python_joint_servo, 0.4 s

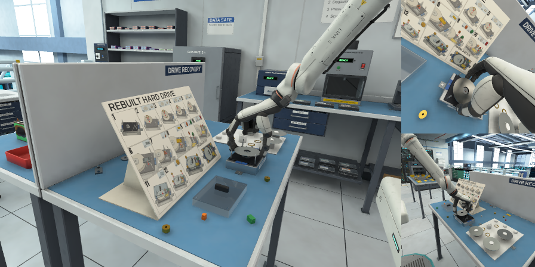R joints 33 18 125 72 21 -107, 554 -218 59, 1 -1 -100, 100 -3 1, 87, tips 21 12 177, 34 120 178, 8 120 178, -14 59 81, -31 59 74. Torso joints 590. Base. Camera 340 571 369, 44 -85 -31, -88 -47 4
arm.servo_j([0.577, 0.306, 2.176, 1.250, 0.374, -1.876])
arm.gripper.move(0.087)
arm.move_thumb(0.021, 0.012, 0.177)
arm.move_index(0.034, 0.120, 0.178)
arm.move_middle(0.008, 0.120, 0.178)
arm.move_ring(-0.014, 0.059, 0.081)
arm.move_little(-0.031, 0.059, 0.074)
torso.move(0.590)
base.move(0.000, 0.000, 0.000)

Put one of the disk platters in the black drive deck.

arm.servo_j([0.578, 0.318, 2.171, 1.271, 0.373, -1.897])
arm.gripper.move(0.072)
arm.move_thumb(0.022, 0.018, 0.176)
arm.move_index(0.033, 0.117, 0.178)
arm.move_middle(0.009, 0.117, 0.178)
arm.move_ring(-0.015, 0.059, 0.081)
arm.move_little(-0.030, 0.058, 0.075)
